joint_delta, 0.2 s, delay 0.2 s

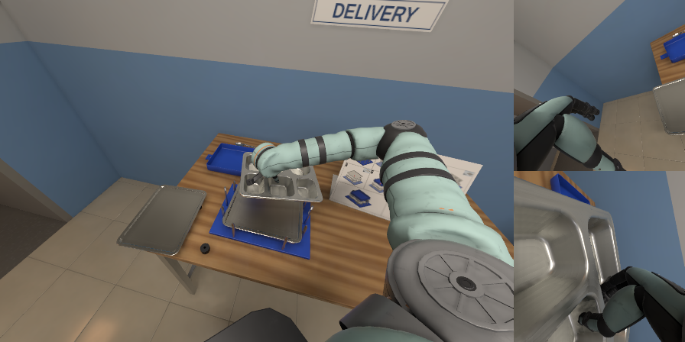R joints 79 72 -84 116 81 -112 115, 489 -332 174, -13 -42 -90, 94 -33 2, 22, tips 18 20 104, 18 56 105, 4 53 104. L joints -1 142 21 101 142 -63 46, 467 312 469, 0 0 -100, -100 0 0, 81, tips 13 10 103, 18 -89 104, 3 -90 105. Torso joints 262. Base. Head -27 37. Camera 126 -40 615, 64 -36 -68, -45 -89 5

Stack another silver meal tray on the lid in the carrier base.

R567415440477684334762485t500532486i499476490m500493498 L501499499501500500500500 B500500500
